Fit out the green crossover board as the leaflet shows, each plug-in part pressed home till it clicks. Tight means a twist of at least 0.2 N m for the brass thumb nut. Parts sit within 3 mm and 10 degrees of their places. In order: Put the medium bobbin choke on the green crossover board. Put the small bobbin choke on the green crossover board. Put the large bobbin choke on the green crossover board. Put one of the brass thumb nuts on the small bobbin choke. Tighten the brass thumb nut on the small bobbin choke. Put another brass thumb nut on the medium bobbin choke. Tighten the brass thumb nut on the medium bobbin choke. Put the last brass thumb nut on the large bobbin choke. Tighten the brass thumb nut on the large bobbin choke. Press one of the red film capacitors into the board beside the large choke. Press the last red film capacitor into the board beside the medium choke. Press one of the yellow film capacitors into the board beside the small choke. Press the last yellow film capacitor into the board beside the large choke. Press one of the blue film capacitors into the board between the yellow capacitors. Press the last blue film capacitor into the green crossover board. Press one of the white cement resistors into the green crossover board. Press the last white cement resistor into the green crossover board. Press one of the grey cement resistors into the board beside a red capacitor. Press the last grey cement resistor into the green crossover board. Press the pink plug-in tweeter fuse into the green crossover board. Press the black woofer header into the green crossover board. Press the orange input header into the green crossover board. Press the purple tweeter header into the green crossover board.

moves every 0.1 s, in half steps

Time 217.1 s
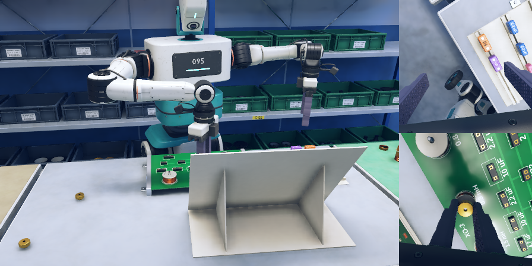C523 R503638489500600500553500585025e428567486 L605621562500600500477500403128e617564635

R499500502500608500500
R499500502500608500500
R499500502500610500500
R499500502503608499500
R499500502503608499500
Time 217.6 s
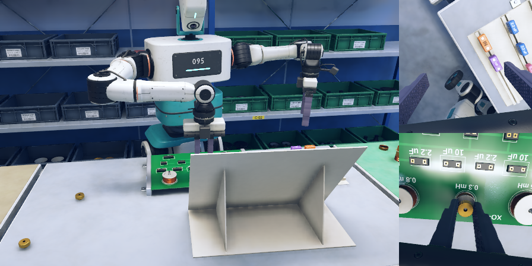C523 R503638489500600500600500497025e428567486 L605621562500600500477500403128e617564635

R499500502500608500500e498494499
R499500502500608500500
R499500502500608500500
R499500502501610498500
R499500502501610498500
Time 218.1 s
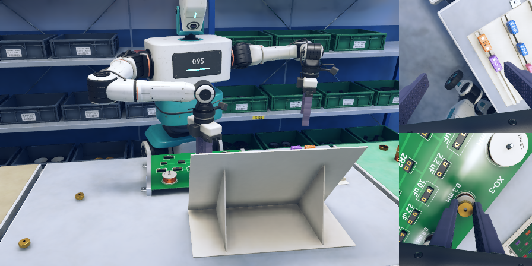C523 R503638489500600500547500412025e428567486 L605621562500600500477500403128e617564635

R499500502500608500500
R499500502500608500500
R499500502500608500500e498494499
R499500502500608500500
R499500502500608500500
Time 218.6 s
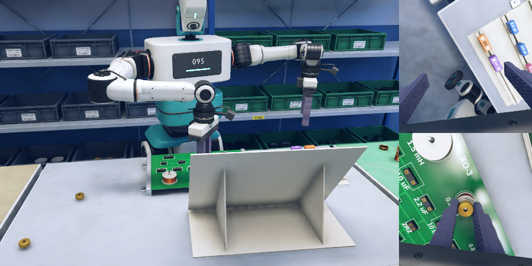C523 R503639489500600500447500415025e428567486 L605621562500600500477500403128e617564635

R499500502500608500500
R499500502501608498500
R499500502501608498500
R499500502500608500500
R499500502502608501500
